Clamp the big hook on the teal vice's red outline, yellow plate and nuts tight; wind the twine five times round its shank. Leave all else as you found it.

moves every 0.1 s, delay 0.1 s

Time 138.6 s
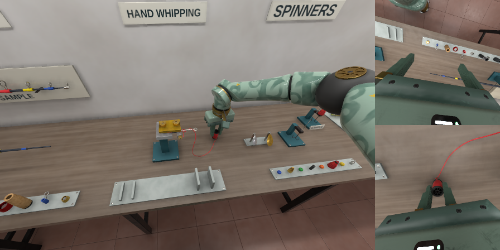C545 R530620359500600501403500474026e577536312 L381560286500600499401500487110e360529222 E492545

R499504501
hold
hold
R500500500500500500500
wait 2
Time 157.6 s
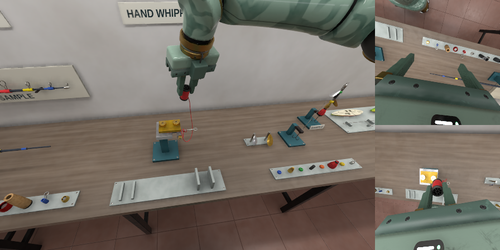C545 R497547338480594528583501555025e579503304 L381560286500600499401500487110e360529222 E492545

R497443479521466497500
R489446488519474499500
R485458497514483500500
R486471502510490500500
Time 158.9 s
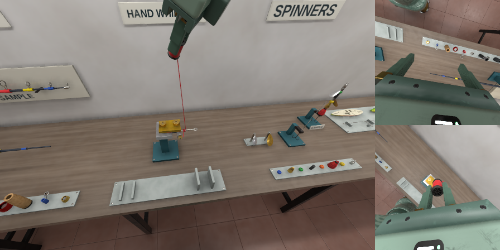C545 R492519331465581546545471585025e581493297 L381560286500600499401500487110e359529222 E492545

R500493500
R500493500
R500493499
R500500499
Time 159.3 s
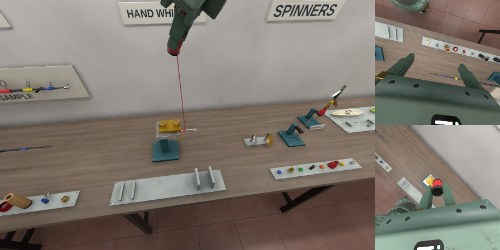C545 R492517331465582546545472585025e581492297 L381560286500600499401500487110e360529222 E492545

hold
hold
hold
hold
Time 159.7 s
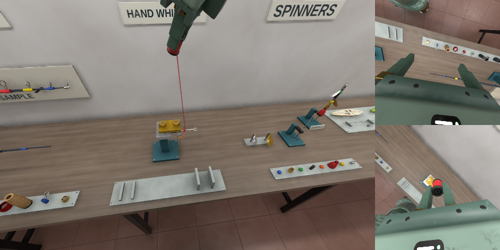C545 R492517331465581546545471585025e581492297 L381560286500600499401500487110e360529222 E492545

hold
R513504476503492495500
R526509453506484490500
R533514442507478487500
R531520444505474484500
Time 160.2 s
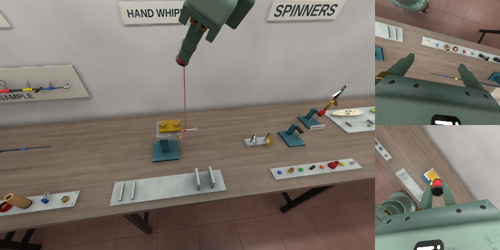C545 R499520319465582546529463588025e587491294 L381560286500600499401500487110e360529222 E492545

R524533458504468479500
R515544474503463476500
R505553495500459474500
R497558511498459475500
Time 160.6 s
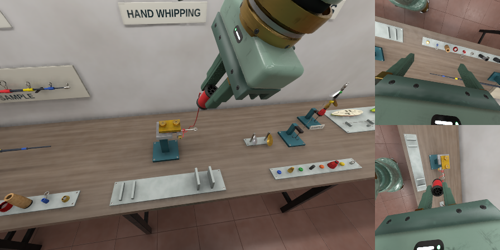C545 R507535304472589536473457586025e595494291 L381560286500600499401500487110e359529222 E492545

R495561519495463479500
R497562520493469483500
R501561520491472485500
R505560521491473486500
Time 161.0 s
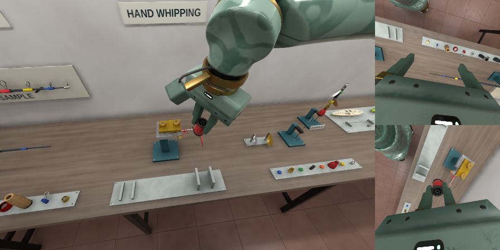C545 R506561312486598516424480562025e587502301 L381560286500600499401500487110e360529222 E492545

R513556524493474489500
R522552528495475492500
R530548532497475495500
R533543535498476497500
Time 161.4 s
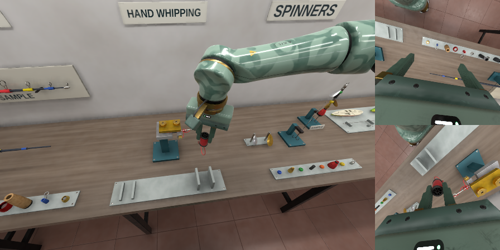C545 R512584323498600502404498529025e583513307 L381560286500600499401500487110e360529222 E492545

R531538541499478498500
R527535547500479499500
R523532551500480499500
R520532552501481500500
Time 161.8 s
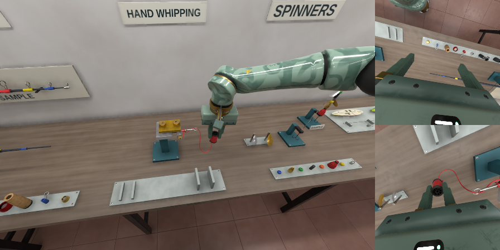C545 R526602343500600499400500493025e585524309 L381560286500600499401500487110e359529222 E492545

R515533544502485500500
R511534532501490500500
R505529519501495500500
R501522509
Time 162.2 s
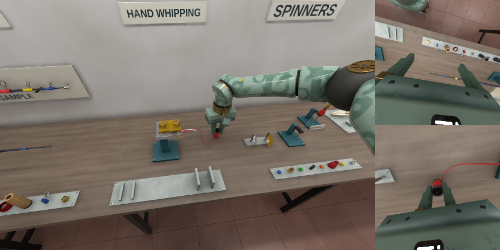C545 R531615357501600499403500478025e580532311 L381560286500600499401500487110e360529222 E492545

R499514503
R499509502
R499504501
hold
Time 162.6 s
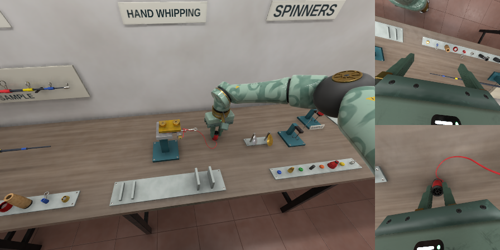C545 R530621359500600500403500477025e578537312 L381560286500600499401500487110e359529222 E492545

hold
hold
hold
hold
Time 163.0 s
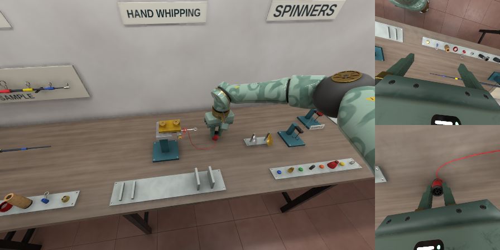C545 R530621359500600500403500477025e577537312 L381560286500600499401500487110e359529222 E492545

R500500500
hold
hold
hold
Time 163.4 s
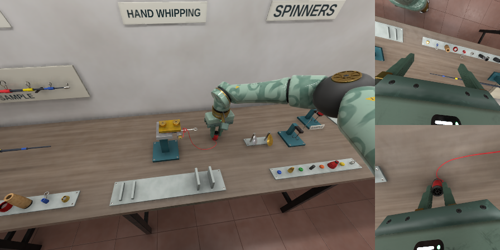C545 R530621359500600500403500477025e578537312 L381560286500600499401500487110e360529222 E492545

hold
hold
hold
hold
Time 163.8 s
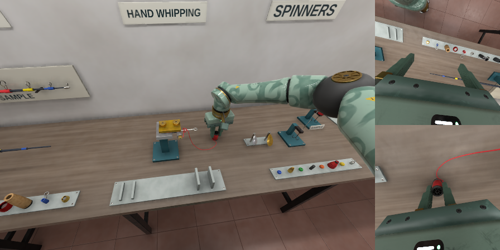C545 R530621359500600500403500477025e578537312 L381560286500600499401500487110e360529222 E492545

R500500500500500500525
hold
hold
hold
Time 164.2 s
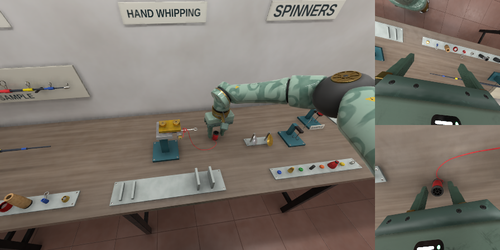C545 R530621359500600499403500477050e577537312 L381560286500600499401500487110e360529222 E492545

R500498499500503500500
R499493499501522500500
R499487500501544500500
R499488500500557500500
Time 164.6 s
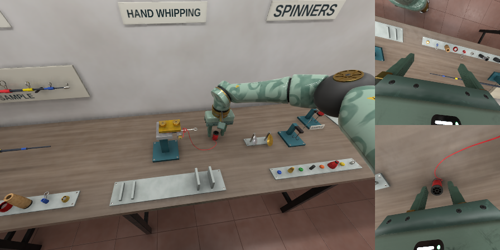C545 R530619359500600500400500499050e578536312 L381560286500600499401500487110e360529221 E492545

R500492500500560501500
R500497500500560500500
R501499500500560500500
R500499499500559500500
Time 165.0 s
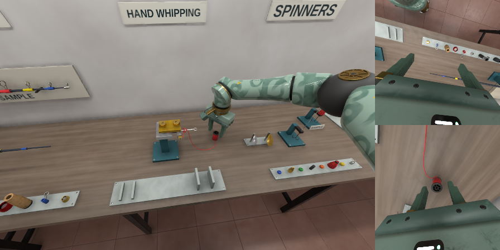C545 R530617359500600500435500576050e579536312 L381560286500600499401500487110e359529222 E492545

R500499499500559500500
R500500499501559500500
R500500500501560500500
R500500500500560500500
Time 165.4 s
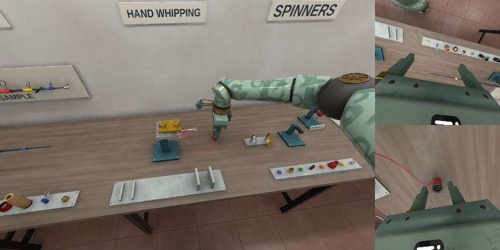C545 R530617359500600500516500599050e580538311 L381560286500600499401500487110e360529222 E492545

R500499499500559500500
R501499499500560500500
R500500499500560500500
R500500500500560500500
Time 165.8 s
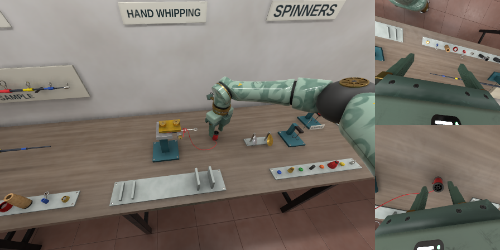C545 R530617359500600500586500551050e581540311 L381560286500600499401500487110e360529222 E492545

R500500500500559500500
R501499500500560500500
R500500499500559499500
R500500499500560499500
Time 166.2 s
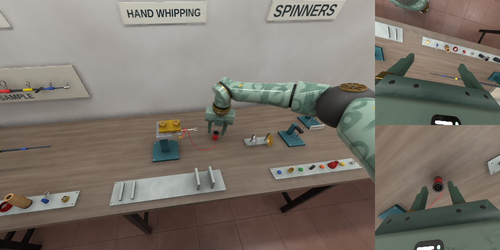C545 R530617359500600500594500466050e581543311 L381560286500600499401500487110e360529222 E492545

R500502500500560500500
R500504500500560500500
R500505499500560500500
R500505499500559500500
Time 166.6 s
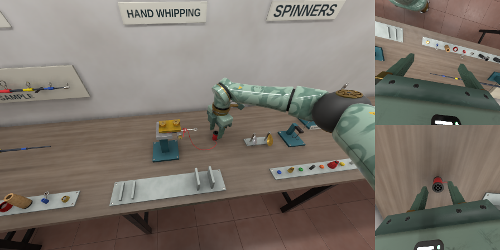C545 R530618359500600500524500403050e582547310 L381560286500600499401500487110e359529222 E492545

R500505499501559500500
R500505500500553499500
R500505500500544500500
R500502500500527500500
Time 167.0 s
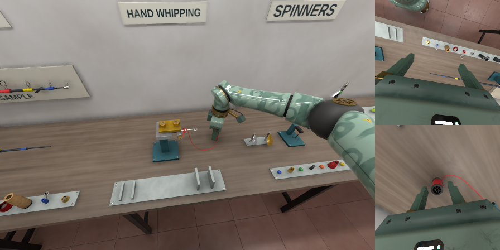C545 R530620359500600500456500410050e582551310 L381560286500600499401500487110e359529222 E492545

R501500499500511500500
R500499499
hold
hold
R501502500500499500490
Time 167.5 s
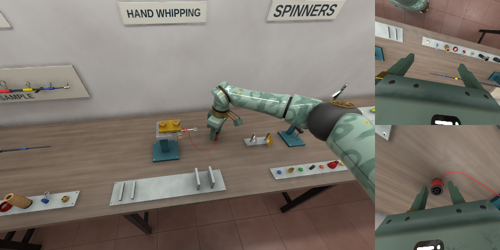C545 R530621359500600500441500419050e582552309 L381560286500600499401500487110e360529222 E492545

R502504499500499500460
R501503499500499500460
R501502499500500500490
R501502499500500500490
R500498500500500500490
R495476501
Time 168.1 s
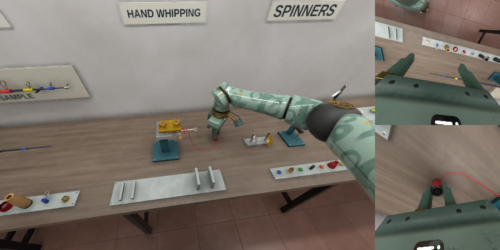C545 R530621359500600500442500418025e582553309 L381560286500600499401500487110e360529222 E492545

R489453502500497500500
R481450501500480500500
R474462500500462500500
R469472500500452500500
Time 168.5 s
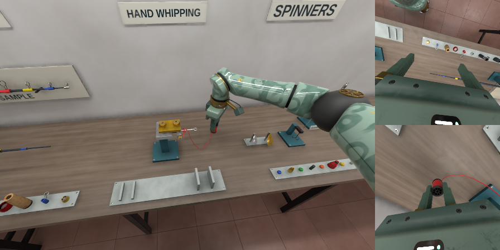C545 R524605360500600500459500409025e578542312 L381560286500600499401500487110e359529222 E492545

R465476499500450500500
R464477497500450500500
R465475496501449500500
R466470494502449500500
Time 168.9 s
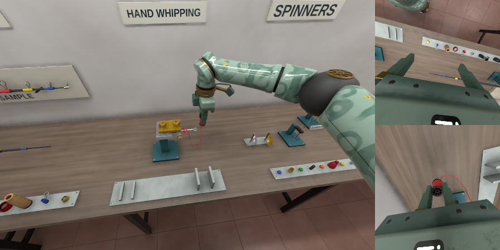C545 R512596359500600500522500402025e569536314 L381560286500600499401499487110e360529222 E492545

R467465491504450501500
R468461486505450502500
R469459480506450502500
R470457473508451502500
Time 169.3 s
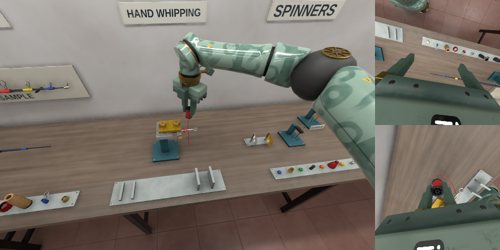C545 R496580354497600505587505451025e560523314 L381560286500600499401500487110e360529222 E492545

R470455468511452502500
R475452468514454501500
R481447470517455500500
R487442474519456500500
